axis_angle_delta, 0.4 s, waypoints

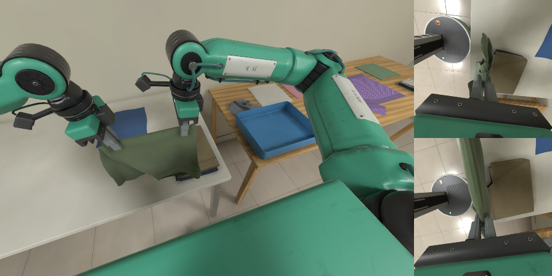R 439 -53 298, 0 14 -99, 100 -3 0, 8. L 446 134 298, -1 -14 -99, 100 -5 0, 7. Base. Head -18 50. Camera 129 -25 626, 61 -20 -77, -31 -95 0

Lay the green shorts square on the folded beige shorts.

right position: 0.1 0.0 0.1; rotation: -0.98 0.06 -0.17 0.2; gripper: 0.4
left position: 0.1 0.2 0.0; rotation: 0.95 -0.01 0.32 0.1; gripper: 0.4
base: -0.2 -6.0 -0.1
